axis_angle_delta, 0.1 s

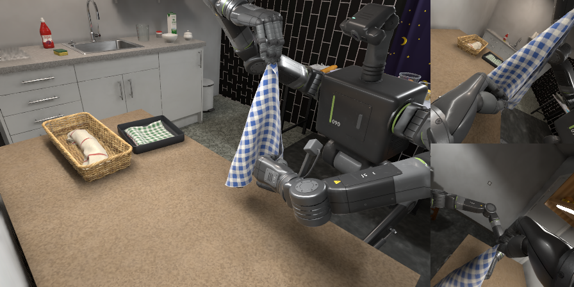R 496 33 460, -19 39 -90, -24 87 42, 0, tips 13 40 125, 21 48 125, 4 49 126, -13 47 122, -28 49 110. L 489 90 203, -76 -58 -31, -61 79 0, 0, tips 12 -39 125, 20 -51 126, 4 -48 126, -13 -47 122, -28 -49 109. Base. Camera 937 552 603, -42 -76 -50, -88 47 4

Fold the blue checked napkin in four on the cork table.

right position: 0.0 0.0 0.0; thumb: 0.4 1.7 -0.6; index: -0.1 -1.0 -0.3; middle: 0.1 -0.6 -0.3; ring: 0.0 0.0 0.0; little: 0.0 0.0 0.0
left thumb: 0.4 -1.9 -0.7; index: -0.1 1.2 -0.4; middle: 0.0 0.5 -0.2; ring: 0.0 0.0 0.0; little: 0.0 0.0 0.0
base: 0.0 0.0 0.0
